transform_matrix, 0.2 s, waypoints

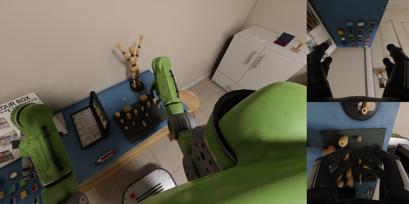R 513 -301 873, -1 5 -100, -99 -13 1, 24, tips 19 -21 146, 18 20 146, -18 20 146, -18 -19 146. L 427 342 976, -5 58 -81, -100 -9 0, 125, tips 18 70 147, 18 -70 146, -18 -70 147, -18 70 147. Base. Head -29 54. Camera 97 -36 1517, 51 -28 -81, -49 -87 0
right matrix: 0.133 -0.991 -0.013 0.513 -0.990 -0.134 0.054 -0.301 -0.055 0.006 -0.998 0.873; gripper: 0.024; thumb: 0.019 -0.021 0.146; index: 0.018 0.020 0.146; middle: -0.018 0.020 0.146; ring: -0.018 -0.019 0.146
left matrix: 0.071 -0.996 -0.051 0.427 -0.808 -0.087 0.583 0.342 -0.585 0.000 -0.811 0.976; gripper: 0.125; thumb: 0.018 0.070 0.147; index: 0.018 -0.070 0.146; middle: -0.018 -0.070 0.147; ring: -0.018 0.070 0.147
base: 0.000 0.000 0.000
head: -0.508 0.950

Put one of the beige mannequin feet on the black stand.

right matrix: -0.521 -0.853 0.040 0.498 -0.850 0.522 0.073 -0.309 -0.083 0.004 -0.997 0.861; gripper: 0.027; thumb: 0.019 -0.022 0.147; index: 0.018 0.022 0.146; middle: -0.018 0.021 0.146; ring: -0.018 -0.022 0.146
left matrix: 0.068 -0.996 -0.052 0.427 -0.808 -0.086 0.583 0.343 -0.585 0.003 -0.811 0.975; gripper: 0.124
base: 0.000 0.000 0.001
